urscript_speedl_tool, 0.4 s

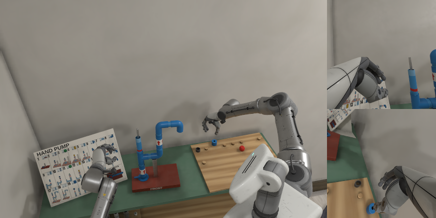R 218 1164 1368, 0 100 0, -80 1 60, 45, tips 14 20 134, 26 82 135, 7 81 135, -11 43 71. L -297 997 1033, 35 65 68, 37 57 -74, 22, tips 15 -32 134, 25 -70 136, 6 -69 135, -11 -44 71. Base. Camera 1300, -3 58 81, 100 6 0

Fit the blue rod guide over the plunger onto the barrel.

speedl(in_tool([-0.061, -0.024, 0.147, 0.00, 0.00, 0.01]), a=5) # right
rq_move(145) # right
set_thumb([0.000, 0.000, 0.000]) # right
set_index([0.000, 0.000, 0.000]) # right
set_middle([0.000, 0.000, 0.000]) # right
set_ring([0.000, 0.000, 0.000]) # right
speedl(in_tool([0.001, 0.000, 0.001, 0.00, 0.00, 0.00]), a=5) # left
rq_move(202) # left
set_thumb([0.000, 0.000, 0.000]) # left
set_index([0.000, 0.000, 0.000]) # left
set_middle([0.000, 0.000, 0.000]) # left
set_ring([0.000, 0.000, 0.000]) # left
set_base([0.000, 0.000, 0.000])
